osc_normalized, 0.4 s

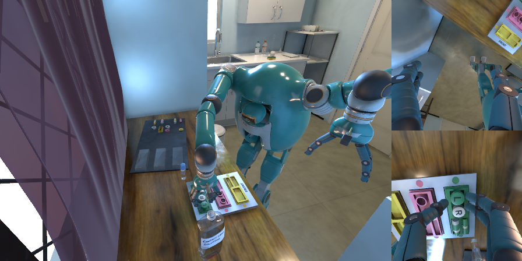R 585 92 59, 0 0 -100, 87 -50 0, 31, tips 0 -24 145, 12 24 147, -12 24 146. L 341 398 303, 0 0 -100, 0 -100 0, 126, tips 0 75 145, 12 -74 147, -12 -74 147. Base. Camera 935 433 689, -57 -63 -53, -73 68 -2

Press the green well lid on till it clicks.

[-0.072, 0.045, 0.001, 0.000, 0.000, 0.000, 0.51, 0.000, 0.000, 0.000, 0.000, 0.000, 0.000, 0.000, 0.000, 0.000, 0.000, 0.000, 0.000, 0.000, 0.000, 0.000, -1.00, 0.000, 0.000, 0.000, 0.000, 0.000, 0.000, 0.000, 0.000, 0.000, 0.000, 0.000, 0.000]
